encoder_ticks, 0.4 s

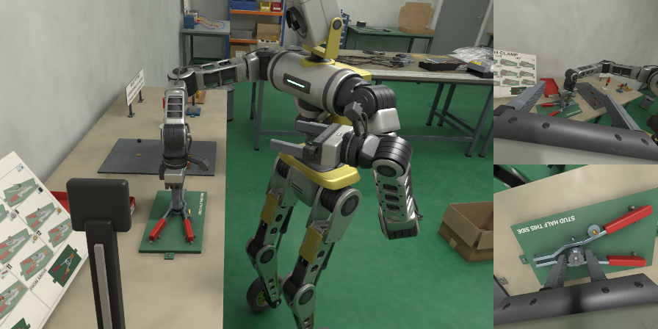R joints 80 19 -97 82 -98 79 -84, 470 -53 45, 0 0 -100, 52 86 0, 35. L joints 4 33 40 129 -63 84 -30, 332 241 346, 41 -91 -7, -91 -41 2, 110. Torso joints 463. Base. Camera 802 756 648, -51 -72 -48, -83 55 6
2955,2261,943,2982,931,2943,1091,35,2089,2427,2500,3521,1335,3003,1703,110,463,0,0,2048

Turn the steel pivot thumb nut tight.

2970,2256,922,2977,950,2933,471,36,2089,2427,2500,3520,1335,3003,1703,110,463,0,0,2048
